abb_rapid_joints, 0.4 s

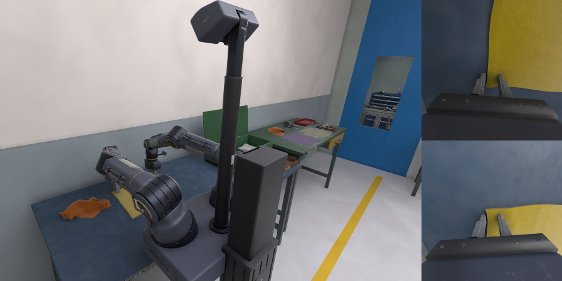R joints -17 89 -51 37 34 71 84, 650 -127 814, -9 0 -100, -100 -3 9, 26. L joints 3 91 42 26 -63 81 -68, 663 104 814, -9 0 -100, -100 -3 9, 26. Torso joints 570. Base. Camera -453 524 1523, 65 -68 -33, -71 -71 6
T_ROB_R: MoveAbsJ [-17.5,88.6,-50.7,36.6,34.3,71.3,84.4], vmax, fine, tool0;
T_ROB_R: g_MoveTo 26.0;
T_ROB_L: MoveAbsJ [2.8,90.9,42.3,26.1,-63.4,81.3,-67.6], vmax, fine, tool0;
T_ROB_L: g_MoveTo 26.5;
Set_torso [570.3];
Set_base [0.0,0.0,0.0];

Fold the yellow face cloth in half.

T_ROB_R: MoveAbsJ [-16.6,89.6,-50.9,34.1,33.7,74.5,85.7], vmax, fine, tool0;
T_ROB_R: g_MoveTo 14.9;
T_ROB_L: MoveAbsJ [2.5,91.5,42.4,24.8,-62.8,83.3,-68.4], vmax, fine, tool0;
T_ROB_L: g_MoveTo 15.5;
Set_base [0.0,0.2,0.0];
